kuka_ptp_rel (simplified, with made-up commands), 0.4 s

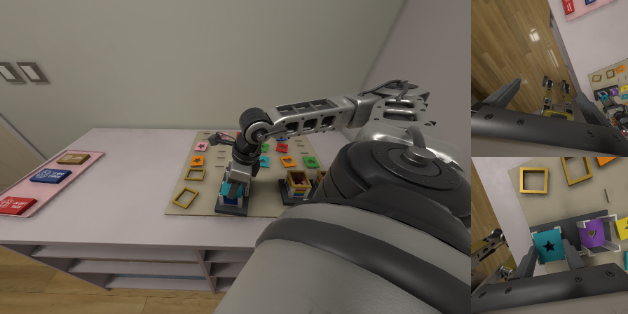R joints 92 94 -101 143 -101 71 -161, 292 -288 948, 20 14 -97, 52 -85 -1, 49. L joints 143 13 -131 40 -40 116 -161, 481 206 1340, 0 0 -100, 0 -100 0, 110. Torso joints 431. Base. Head -50 40. Camera 95 -65 1313, 49 -59 -64, -77 -64 0

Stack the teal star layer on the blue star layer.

R: PTP_REL {A1 -3.62, A2 -0.98, A3 -2.78, A4 -0.99, A5 -5.18, A6 -4.14, A7 1.02}
R: GRIP(46.7)
L: PTP_REL {A1 0.03, A2 0.04, A3 0.00, A4 0.08, A5 0.01, A6 -0.02, A7 0.03}
